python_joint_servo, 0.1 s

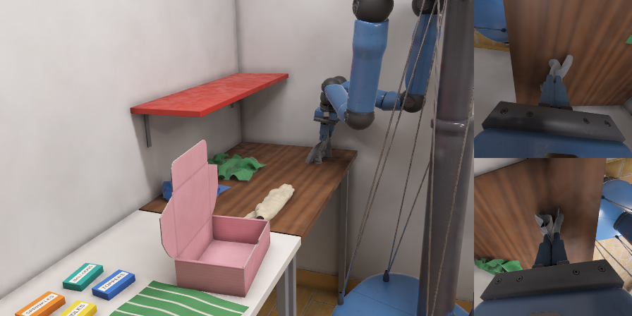R joints -5 -1 106 8 -97 -101, 455 -151 108, 13 15 -98, -94 -30 -17, 7. L joints -41 7 99 -5 -96 -32, 419 -54 122, 19 -5 -98, 94 30 16, 4. Torso joints 782. Base. Camera -588 1535 642, 66 -69 -31, -73 -68 -5
right.servo_j([-0.090, -0.016, 1.845, 0.142, -1.686, -1.770])
right.gripper.move(0.007)
left.servo_j([-0.717, 0.114, 1.736, -0.085, -1.672, -0.566])
left.gripper.move(0.004)
torso.move(0.782)
base.move(0.000, 0.000, 0.000)

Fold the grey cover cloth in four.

right.servo_j([-0.083, -0.050, 1.861, 0.142, -1.670, -1.780])
right.gripper.move(0.005)
left.servo_j([-0.749, 0.093, 1.741, -0.096, -1.658, -0.534])
left.gripper.move(0.003)
